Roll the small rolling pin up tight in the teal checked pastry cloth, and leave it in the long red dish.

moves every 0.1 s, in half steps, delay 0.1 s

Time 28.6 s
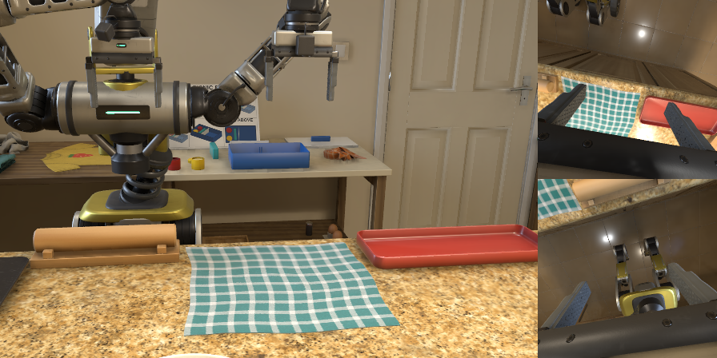C516 R429545521500600500401500489110e359503516 L514541523500600500599500511110e523502593

hold
B500500502
B500500508
B500500516
B500500525
B500500532
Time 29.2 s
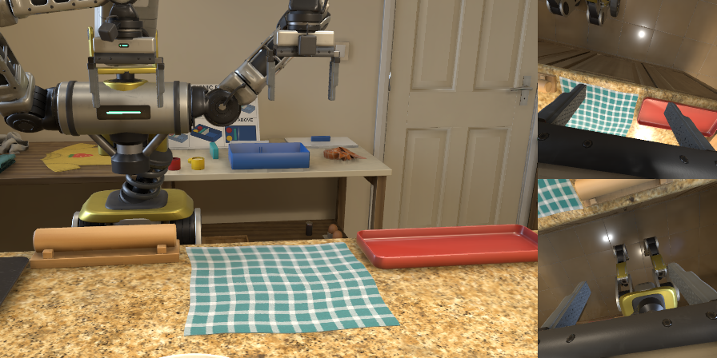C516 R432545521500600500401500486110e362503514 L516541526500600500599500514110e522502598

L501500503 B500500540
R502500501 B500500547
B500500554
B500500559
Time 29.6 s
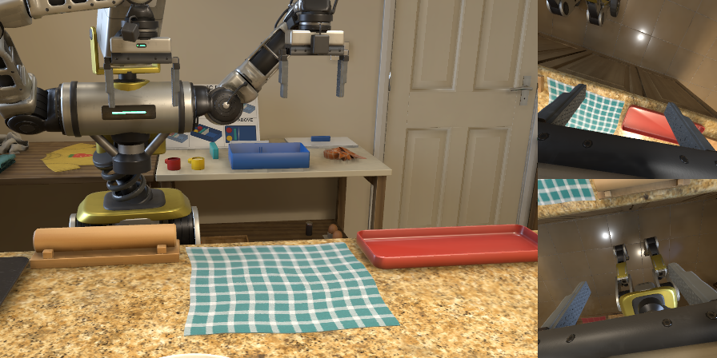C516 R440545524500600500404500474110e373503508 L523541540500600500596500527110e520502613

B500500565
B500500570
L502500501 B500500574
B500500578
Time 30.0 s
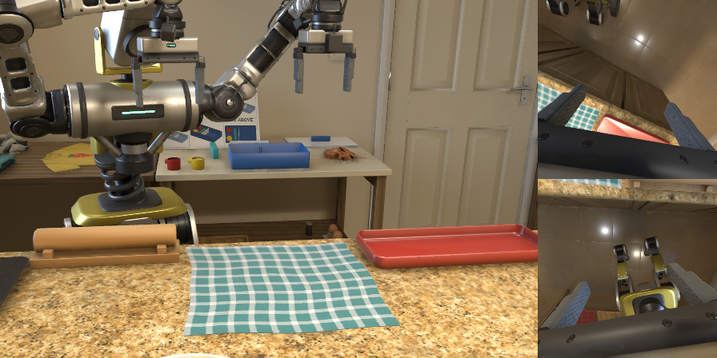C516 R453545531500600500411500455110e390503501 L531541563500600500589500545110e513502634

B500500581
B500500582
B500500583
B500500584
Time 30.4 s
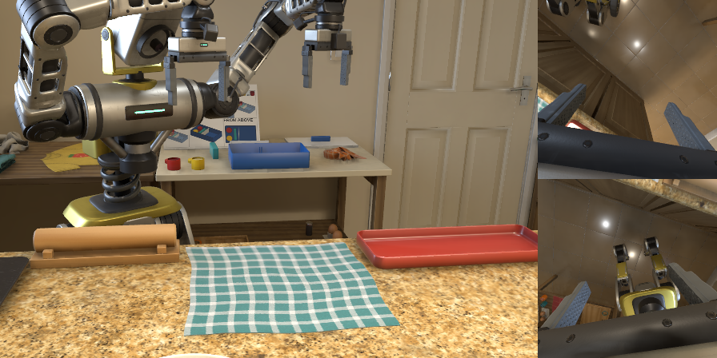C516 R466545542500600500424500435110e413503498 L534541592500600500576500565110e499502657

B500500583
B500500582
B500500580
B500500577
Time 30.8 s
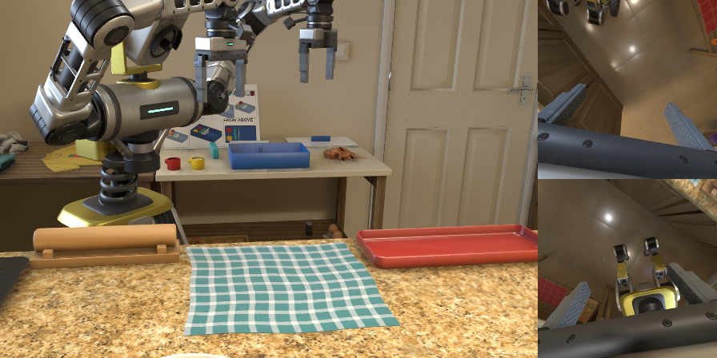C516 R476545556500600500443500418110e435503500 L529541621500600500557500582110e480502676

B500500573
B500500568
B500500563
B500500558
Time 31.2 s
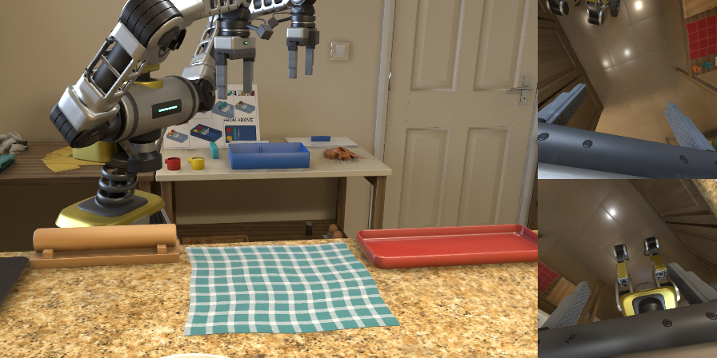C516 R481545570500600500462500408110e453503506 L520541645500600500538500592110e460502688

B500500552
L500500498 B500500545
B500500538
B500500530
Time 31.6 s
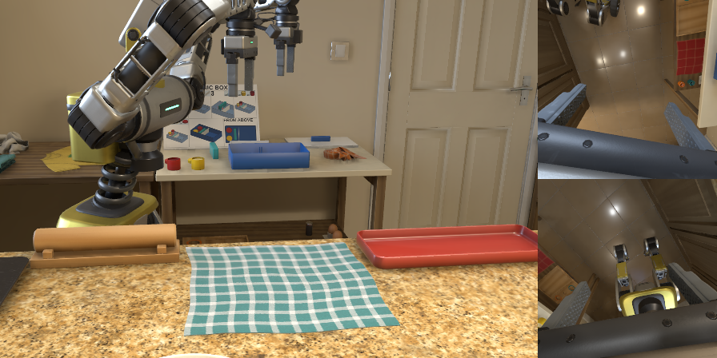C516 R483545580500600500476500403110e464503513 L510541660500600500524500597110e446502693

B500500522
R500500498 B500500514
L502500498 B501500507
B508500506
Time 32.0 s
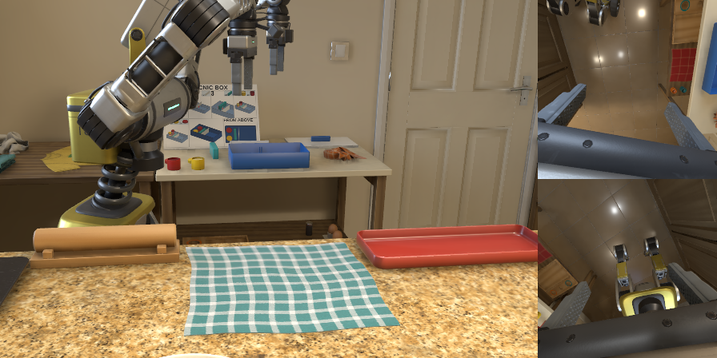C516 R484545584500600500482500402110e468503515 L506541666500600500518500598110e441502694

B522500514
B538501525
L506502501 B549502532
B551502534
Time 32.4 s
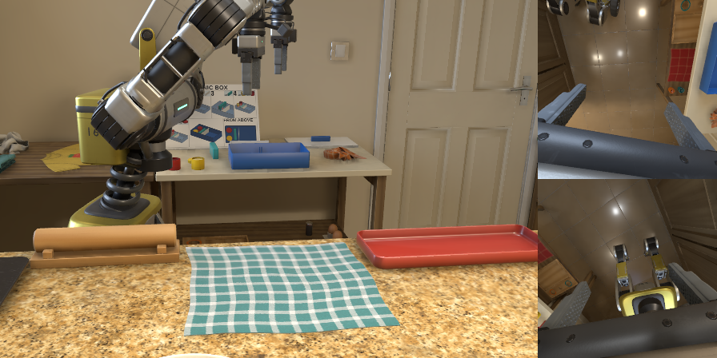C516 R495544586500600500487500401110e486503516 L513540668500600500513500599110e448502694

B546501530
B535500523
B519500513
B505500502
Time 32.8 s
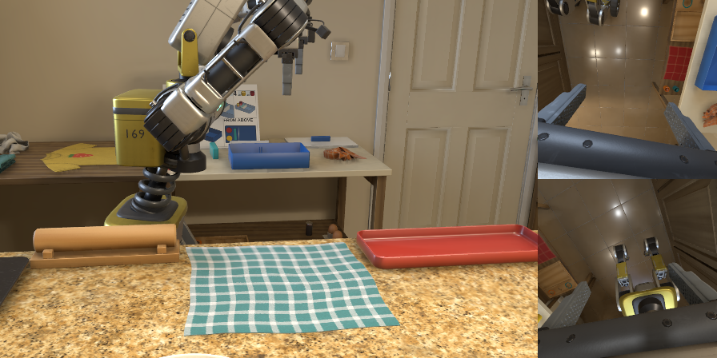C516 R513545590500600500495500400110e507503519 L525541674500600500505500600110e457502693

B498500492
B498500483
B501500476
B502500468
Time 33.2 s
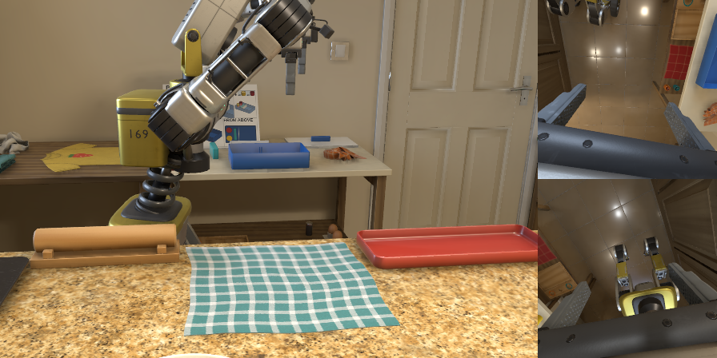C516 R513544588500600500492500400110e504503517 L526540671500600500508500600110e461502693

L502500498 B503500461
B503500454
R500500498 B503500448
B503500442
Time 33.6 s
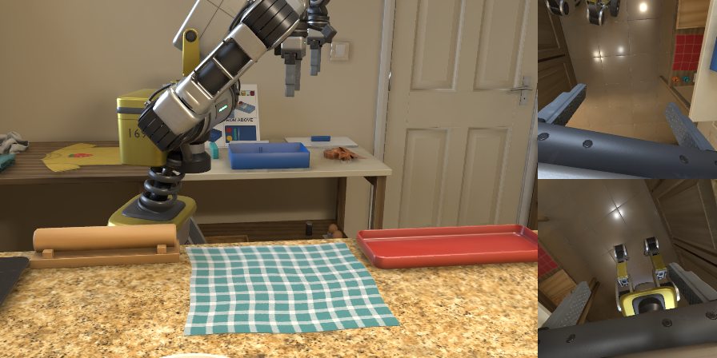C516 R514545579500600500480500402110e495503509 L538541660500600500520500598110e476501689

B504500436
L500500498 B504500431
B504500427
B504500424
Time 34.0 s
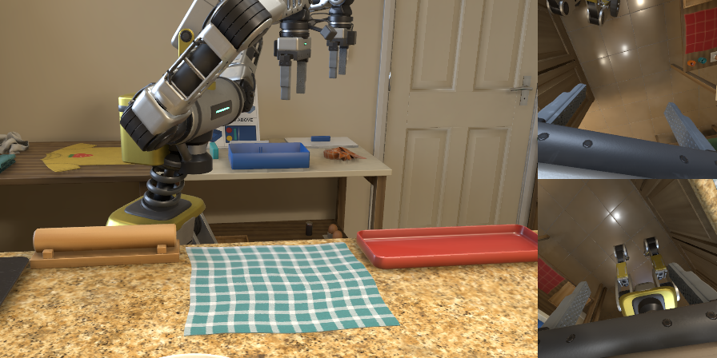C516 R513545565500600500461500408110e480503500 L552541640500600500539500592110e498501680

B504499420
R500500498 B505499418
B505500417
B504500416
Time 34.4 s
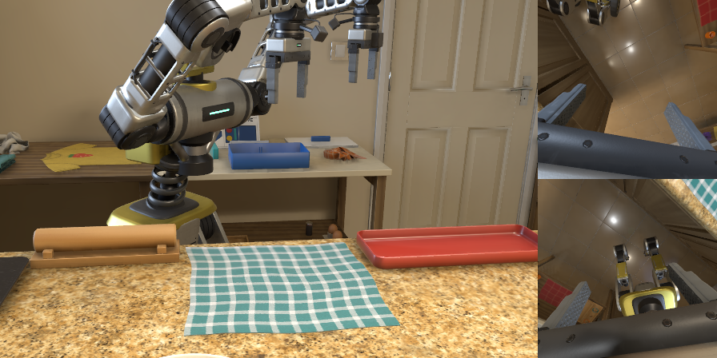C516 R508545548500600500440500420110e460503493 L564541611500600500560500580110e522501663

B504500416
B505500417
B505500419
B504499421
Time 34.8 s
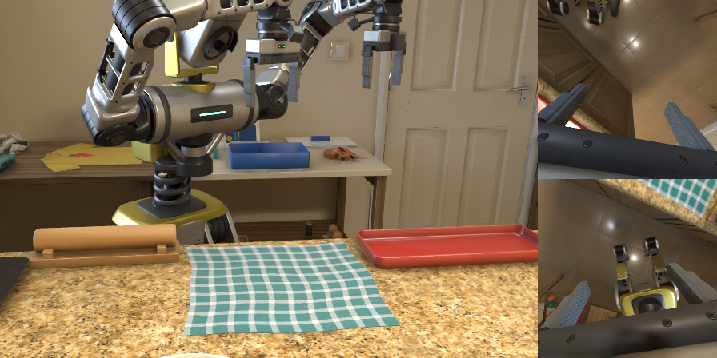C516 R498545533500600500422500437110e438503491 L569541580500600500578500563110e540501641

B504499424
B504500428
B504500433
B503500438
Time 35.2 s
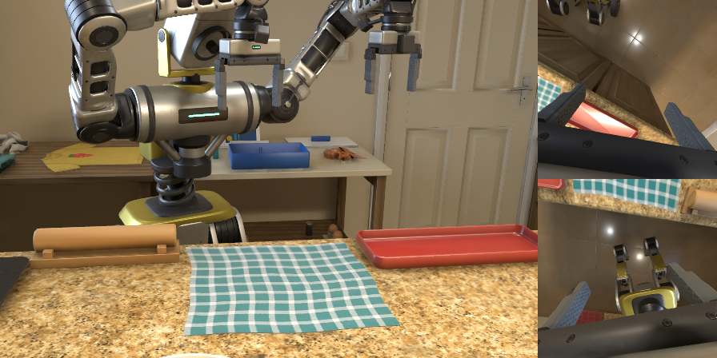C516 R487545522500600500410500456110e420503494 L566541552500600500590500544110e552501618

B503500443
B503500449
R502500501 B502500456
L502500501 B502500464
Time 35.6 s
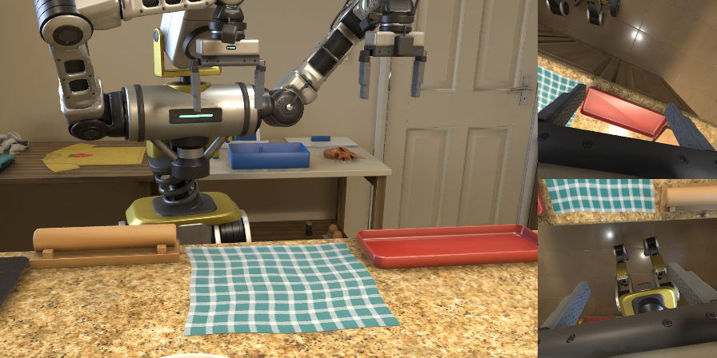C516 R477545515500600500404500472110e407503499 L560541532500600500596500528110e557501601

L501500503 B502500471
B501500478
B500500486
R502500501 L501500503
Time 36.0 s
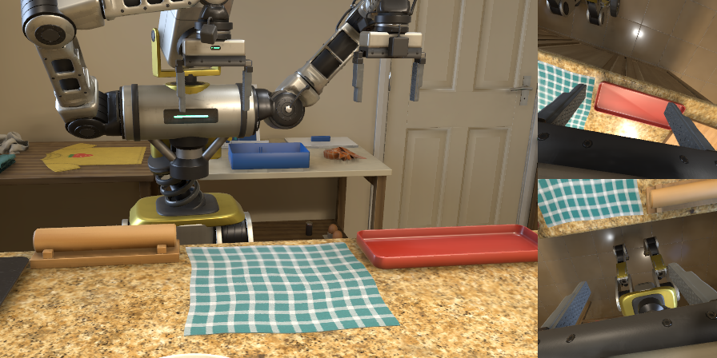C516 R472545513500600500402500480110e402503502 L556541523500600500598500520110e558502593

hold
hold
hold
hold
